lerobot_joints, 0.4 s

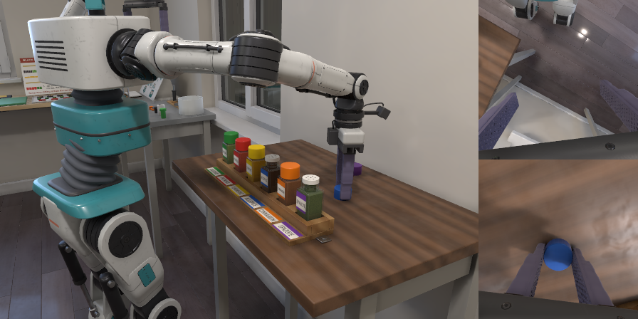R joints 43 91 -58 88 -88 75 46, 352 -588 19, 0 0 -100, -75 -66 0, 42. L joints 130 38 -85 109 -49 106 -84, 315 140 359, 0 0 -100, -30 95 0, 128. Torso joints 390. Base. Camera -468 -1007 412, 69 65 -33, 68 -73 -2
{"right_j1.pos": 43.5, "right_j2.pos": 91.3, "right_j3.pos": -58.5, "right_j4.pos": 87.8, "right_j5.pos": -88.4, "right_j6.pos": 75.2, "right_j7.pos": 45.6, "right_grip.pos": 33, "left_j1.pos": 130.4, "left_j2.pos": 38.0, "left_j3.pos": -84.8, "left_j4.pos": 109.1, "left_j5.pos": -48.6, "left_j6.pos": 105.8, "left_j7.pos": -83.9, "left_grip.pos": 100, "t1.pos": 390.4, "forward.pos": 0.0, "left.pos": 0.0, "turn_left.pos": 0.0}

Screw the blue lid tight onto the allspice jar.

{"right_j1.pos": 43.5, "right_j2.pos": 91.5, "right_j3.pos": -58.4, "right_j4.pos": 88.0, "right_j5.pos": -88.2, "right_j6.pos": 75.3, "right_j7.pos": 44.6, "right_grip.pos": 28, "left_j1.pos": 130.4, "left_j2.pos": 38.0, "left_j3.pos": -84.8, "left_j4.pos": 109.1, "left_j5.pos": -48.6, "left_j6.pos": 105.8, "left_j7.pos": -83.9, "left_grip.pos": 100, "t1.pos": 390.5, "forward.pos": 0.0, "left.pos": 0.0, "turn_left.pos": 0.0}
